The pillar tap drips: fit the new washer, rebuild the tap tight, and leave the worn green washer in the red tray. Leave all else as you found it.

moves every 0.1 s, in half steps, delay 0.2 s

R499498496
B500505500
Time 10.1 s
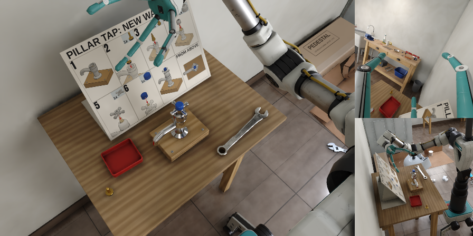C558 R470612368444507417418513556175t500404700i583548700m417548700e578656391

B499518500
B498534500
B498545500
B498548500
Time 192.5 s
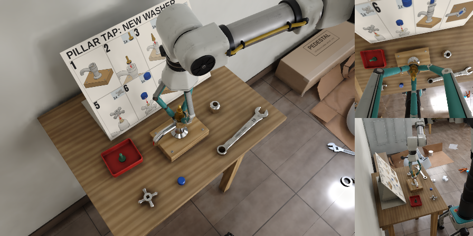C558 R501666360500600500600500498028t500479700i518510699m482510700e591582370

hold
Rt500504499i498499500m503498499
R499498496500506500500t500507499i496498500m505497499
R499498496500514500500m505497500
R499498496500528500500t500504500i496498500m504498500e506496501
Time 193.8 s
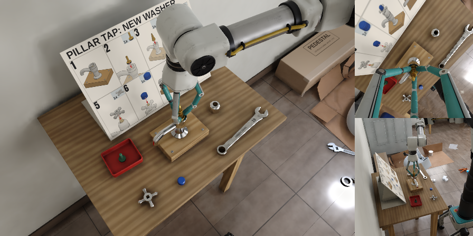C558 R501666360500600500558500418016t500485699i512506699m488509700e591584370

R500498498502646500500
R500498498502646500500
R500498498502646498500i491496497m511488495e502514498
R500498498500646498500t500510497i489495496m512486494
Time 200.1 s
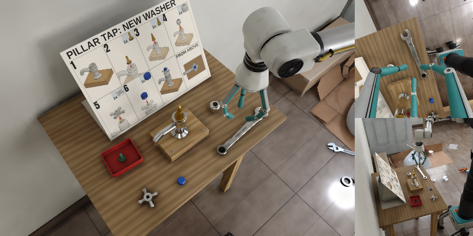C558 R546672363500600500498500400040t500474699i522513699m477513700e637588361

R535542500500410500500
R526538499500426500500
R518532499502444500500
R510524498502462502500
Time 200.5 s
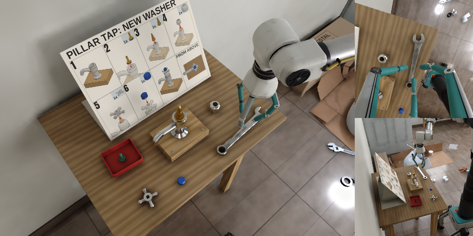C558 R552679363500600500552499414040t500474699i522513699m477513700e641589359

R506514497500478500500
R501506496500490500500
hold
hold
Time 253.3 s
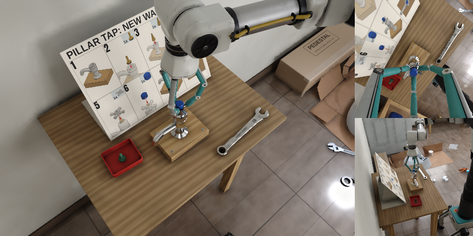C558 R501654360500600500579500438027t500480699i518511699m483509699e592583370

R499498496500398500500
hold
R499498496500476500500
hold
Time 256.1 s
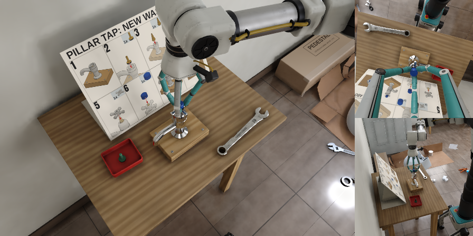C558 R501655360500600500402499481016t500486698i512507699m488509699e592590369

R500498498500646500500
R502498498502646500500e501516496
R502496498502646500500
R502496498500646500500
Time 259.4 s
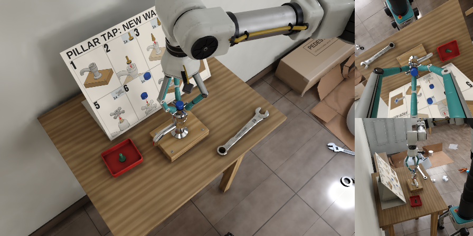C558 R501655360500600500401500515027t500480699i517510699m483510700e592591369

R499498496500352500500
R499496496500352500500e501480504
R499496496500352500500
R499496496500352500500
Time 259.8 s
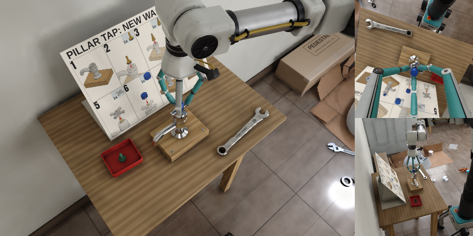C558 R501655360500600500421500439027t500480699i517510699m483510700e592589369

R500498498502352500500
R500498498502352500500
R499498496500354500500
R499498496500354500500e505484503
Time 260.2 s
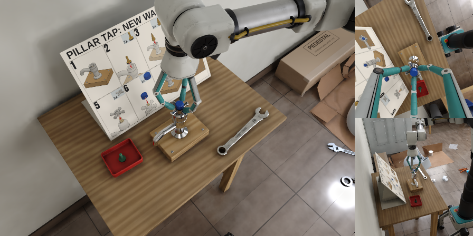C558 R501655360500600500490500401027t500480699i517510699m483510700e592586370

R499498496500354500500
R500498498500352500500
R501498496500352500500
R499498496500352500500
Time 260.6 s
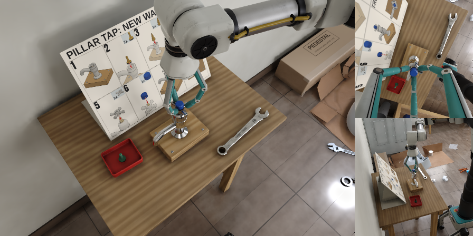C558 R501655360500600500565500424027t500480699i517510699m483510700e591584370

R500496498500360500500e509486503
R500496498500398500500
R500498498500442500500
hold
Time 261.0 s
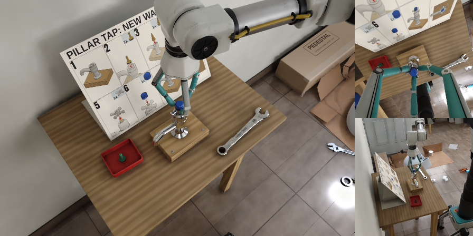C558 R501655360500600500600500492027t500480699i517510699m483510700e592582371

hold
hold
hold
Rt500502500i498499500m502498500
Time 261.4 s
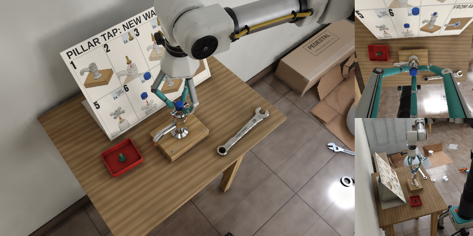C558 R501655360500600500600500509027t500480699i517510699m483510700e592582371

R499496496500504500500t500504500i496498500m504497500
R499496496500512500500t500504500i496498500m504497500
R499498496500528500500t500504500i496498500m505498500
R500498498500562500500t500499500i496497500m501500500
R500498498500598500500t500502500i497498499m503498499
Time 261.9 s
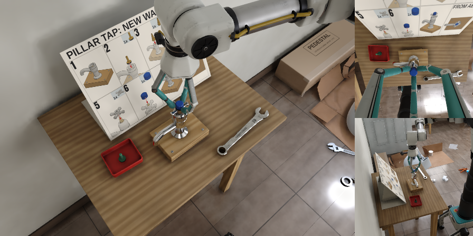C558 R501655360500600500600500505020t500483699i514508700m486508700e592582371

R500498498500626500500t500507498i491496497m508494497
R499498496502638500500t500508498i490495496m510493496e504508499
R499498496502644500500t500508497i490495496m511492495
R499498496502644500500t500508497i489494496m512491495
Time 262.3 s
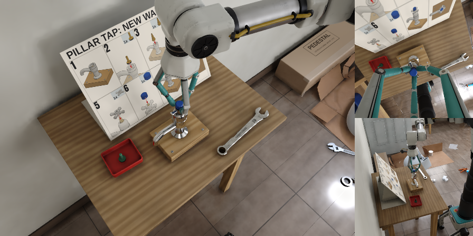C558 R501655360500600500589500455018t500484699i512507699m487509700e592584370

R500498498500646500500t500509497i488493495m513490495
R500498498500646500500t500510497i487493495m513489495
R500498498500646500500e502512498
R498498498500646500500t500509497m513488494
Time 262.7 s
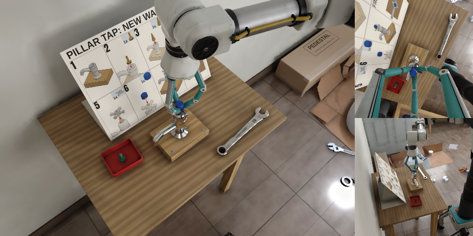C558 R501655360500600500531500405017t500485699i512506699m488510699e592586370

R500498498500644500500
R500498500500644500500
R500496500500646500500
R500498500500646500500e502512498
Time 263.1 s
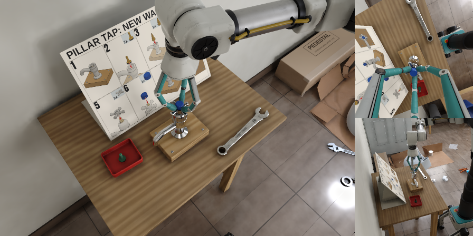C558 R501655359500600500453499412016t500485699i512506699m488510699e592588369

R500498500500646498500
R500498500500646498500m512488495
R502498500500646498500
R502498498502646500500
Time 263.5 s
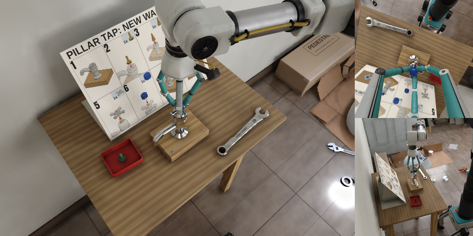C558 R501655360500600499404500472017t500485699i512506699m488509699e592590369

R502498498502646500500
R502498498502644500500e499514496
R502498498500644500500i485495494
R502498498500644500500
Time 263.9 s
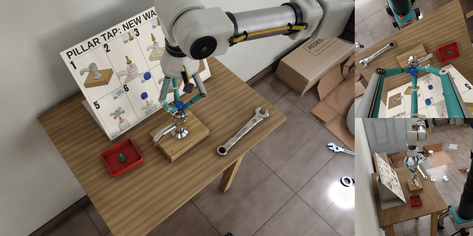C558 R500655360500600500413500549017t500485699i513506699m488509699e591593368

R502498498500646500500
R502498498500646500500
R502498498500646500500e499520494
R501496496500646500500
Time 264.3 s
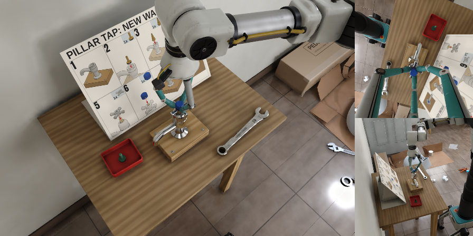C558 R500655360500600500474500597017t500485699i513506699m488508699e591597367

R501498496500646500500
R501498496500638500500
R501496496500600500500
R499498496500558500500
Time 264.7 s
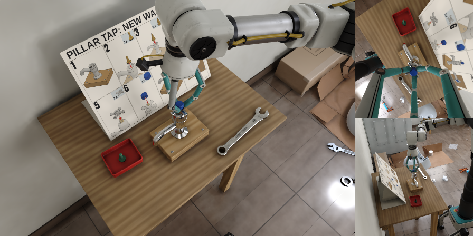C558 R501655360500600500551500586017t500484699i512506699m488508699e591600366

R499496496
hold
hold
hold
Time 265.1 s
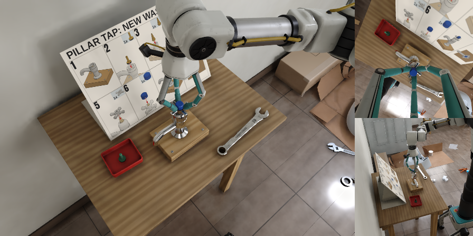C558 R501655360500600500577500564017t500484699i512506699m488508699e590602366

R499496496500498500500t500507498i490496497m510493496
R499496496500488500500t500503499i497499499m503497499
R499498496500450500500t500499500i501500500m499500500e505486505
R499498496500408500500t500499500i501501500m499500500
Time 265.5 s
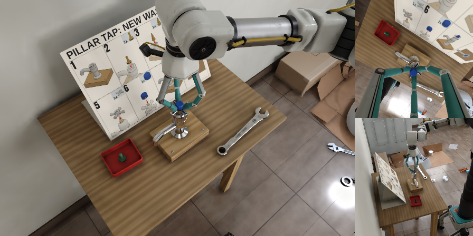C558 R501655360500600500576500564017t500484699i513506699m488509700e590602366

R501498496502376500500t500498500i501501500m498500500
R499498496500360500500t500498500i502500500m498501500
R499498496500356500500t500498500
R500496498500354500500t500500499i501500499e508474509
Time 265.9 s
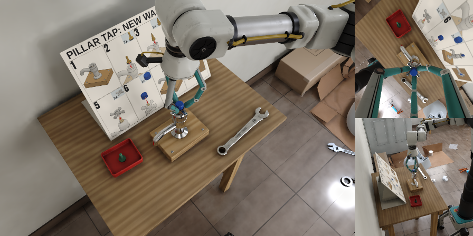C558 R501655360500600500529500596023t500482699i515508699m485509700e591599367

R500498498500354500500t500501500i501501500m498501500
R500496498500352500500t500500501
R500498498500352500500t500499501i501502501
R500498498500352500500i501501500
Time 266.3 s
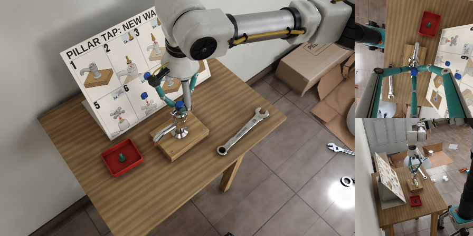C558 R501655360500600500452500587025t500481699i516509699m483510700e591595368

R499498496500352500500t500499500i501501500m499500500e505478505
R501498496500352500500
R499498496500354500500
R499498496500354500500
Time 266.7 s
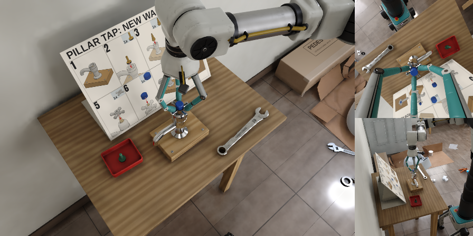C558 R501655360500600500403500525028t500480699i517510699m482511700e592592369

R500496498500354500500
R500498498500352500500e505480505
R500498498500352500500
R499496496500352500500
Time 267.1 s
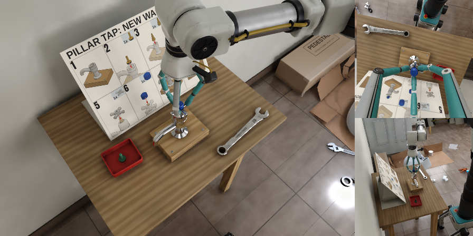C558 R501655360500600500415500448028t500480699i517510699m482511700e592589369

R499498496500352500500
R499498496500352500500
R500498498500352500500
R500498498500354500500e505482503
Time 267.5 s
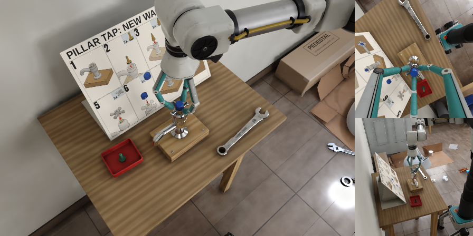C558 R501655360500600500480500402028t500480699i517510699m482511700e592587370

R499498496500354500500
R499496496500354502500
R499496496500352502500
R499498496500352500500
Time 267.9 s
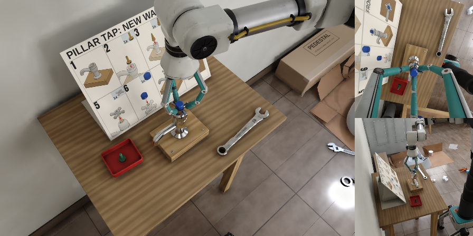C558 R501655360500600500556500417028t500480699i517510699m482511700e592584370

R500498498500352500500
R500498498500360500500e507484503
R500498498500398500500
hold
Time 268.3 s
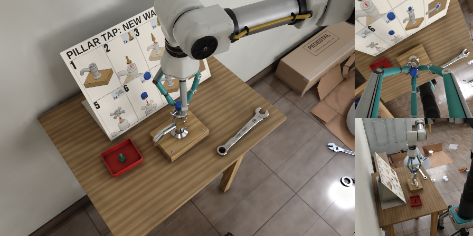C558 R501655360500600500599500483028t500480699i517510699m482511700e592582370

R499498496500476500500
hold
hold
hold
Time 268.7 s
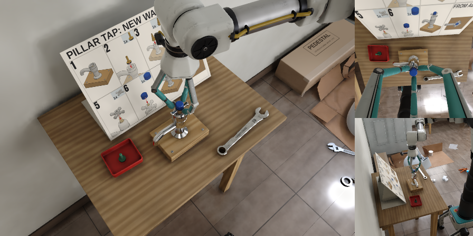C558 R501655360500600500600500509028t500480699i517510699m482511700e592581371

Rt500503500i498499500m503498500
R499498496500504500500t500505500i496498500m505497500
R499498496500514500500t500505500i496498500m505497500
R500498498500528500500t500505500i496498500m505497500
R502498498502562500500t500500499i496498500m501499500
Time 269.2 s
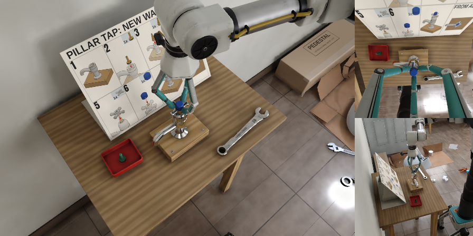C558 R501655360500600500600500508021t500483700i515509699m486508700e591581371

R502498498502598500500t500503499i497498499m504497498
R502498498502626500500t500507498i493496497m509494496
R500498498500638500500t500512496i489494495m513492494
R500498498500642500500t500512496i488494495m514491494e506510499
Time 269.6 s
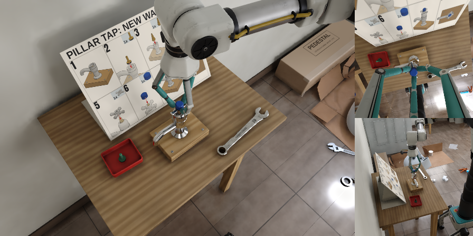C558 R501655360500600500596500472018t500484700i513507700m487508700e592583370

R500498498500644500500t500512496i487493495m514491494
R500496498500646500500
R500496498500646500500
R500496498500646500500
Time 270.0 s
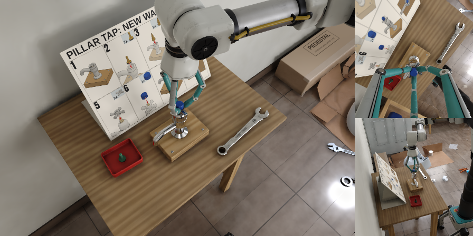C558 R501655360500600500549500413016t500485699i512507699m487508699e592585370

R500496498500646500500
R502498498500646498500e500510498
R500498498500646498500
R500496498500644498500
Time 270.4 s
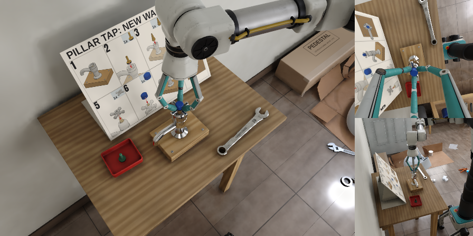C558 R501655360500600500471499404016t500486699i512507699m488508699e592587370

R500496498502644500500
R502498498502644500500t500510497m514489494
R501498496502646500500
R500498498500646500500e504512497
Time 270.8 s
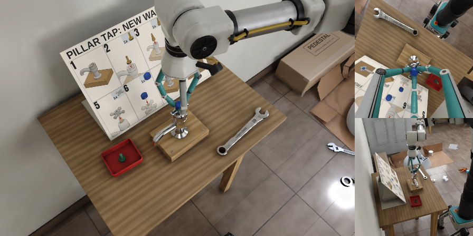C558 R501655360500600500412500453016t500486699i513508699m488509699e592590369

R500498498500646500500
R500496498500646500500
R502496498500646500500
R502498498500646500500
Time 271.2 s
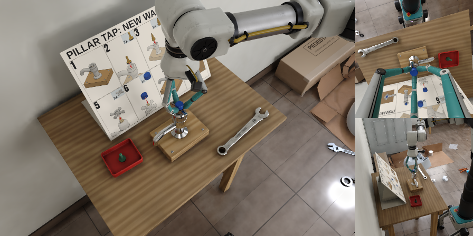C558 R501656360500600500405500531016t500486699i513507699m488508699e592592369

R501498496500646500500i485493495m512489495
R499498496500644500500e501516496
R500498498500644500500
R500496498500644500500
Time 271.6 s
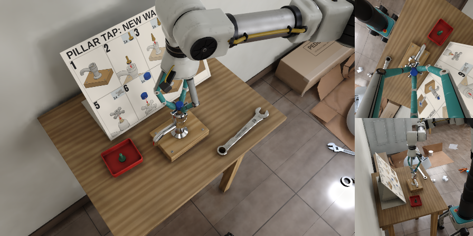C558 R501656360500600500456500590016t500486699i513507699m488508699e591596368

R502498498500646500500
R502498498500646500500
R501498496500638500500
R499496496502602498500
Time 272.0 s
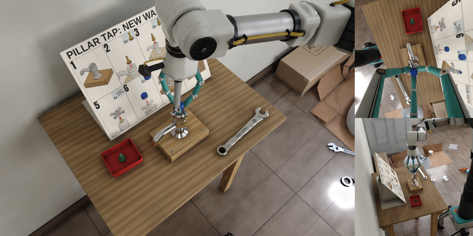C558 R501656360500600500533500594016t500485699i512507699m487507699e591599367

Ri487493495m514492495
hold
R502498498500508500500t500508498i491496497m510494497
Rm509493496
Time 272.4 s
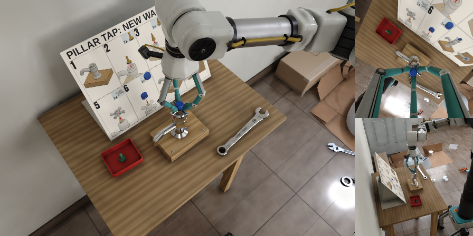C558 R501656360500600500576500565016t500485699i512507699m488507700e590601366

hold
Rt500506498i493497497m507495497
R499498496500498500500t500502499i498499499m502499499
R499496496500488500500t500499500i501500500m500501500
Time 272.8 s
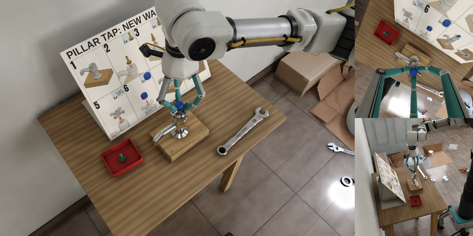C558 R501656360500600500577500563017t500484700i512507699m487507700e590602366

R499496496500450500500t500499500i501501500m499501500e505486505
R499498496500410500500t500499500i501501500m498501500
R499498496500378500500t500498500i502501500m498501500
R499498496500364500500t500496500i503501500m497502500
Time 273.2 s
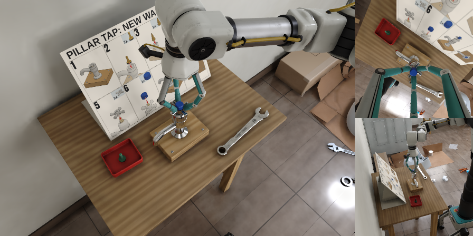C558 R501656360500600500568500573021t500482700i514508699m486508700e591600366

R500498498500360500500t500497500
R500496498500358502500t500499500m498502500e508474509
R499498496500356500500i501501500m499501500
R499498496500356500500
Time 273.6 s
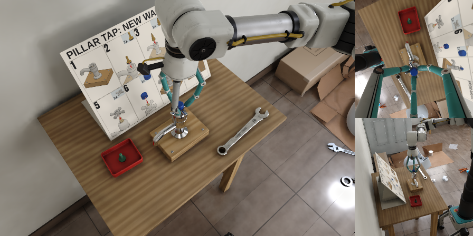C558 R501656360500600500502500600027t500479700i517509699m483510700e591597367

R500498498500356500500
R500498498500356500500
R500498498500356500500
R499496496500356500500e505478505
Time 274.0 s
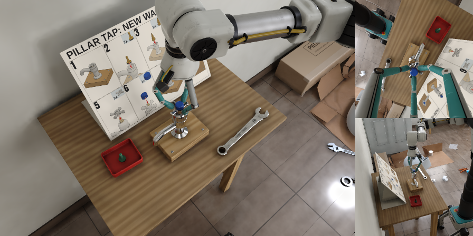C558 R501656360500600500430500572028t500479700i518510699m482511700e591594368

R499496496500358500500
R499498496500358500500
R500498498500356500500
R500498498500356500500
